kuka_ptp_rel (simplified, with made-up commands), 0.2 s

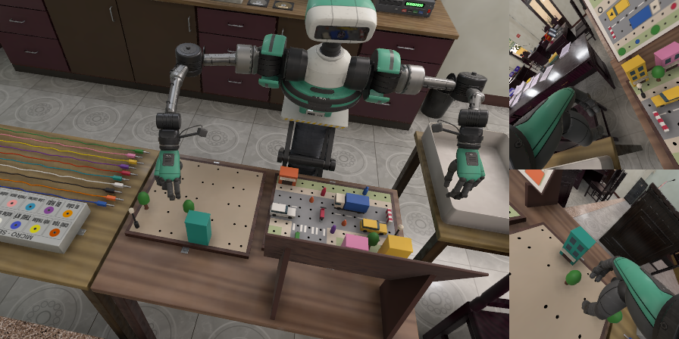R joints 110 78 -105 90 92 -49 1, 567 -427 935, 0 1 -100, 98 19 0, 47, tips 15 15 124, 24 77 126, 6 78 125, -10 40 66, -21 40 59. L joints 107 97 -84 120 76 -71 34, 457 417 1024, 0 0 -100, -99 -17 0, 25, tips 15 -27 124, 24 -67 125, 7 -67 125, -10 -40 66, -22 -39 60. Torso joints 224. Base. Camera 1218 -101 1790, -68 -8 -73, -17 98 5

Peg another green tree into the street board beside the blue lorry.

R: PTP_REL {A1 -2.53, A2 -1.39, A3 2.24, A4 -10.38, A5 8.43, A6 -1.19, A7 -13.77}
L: PTP_REL {A1 -0.03, A2 0.08, A3 -0.03, A4 0.14, A5 -0.05, A6 0.03, A7 0.07}
L: GRIP(26.0)
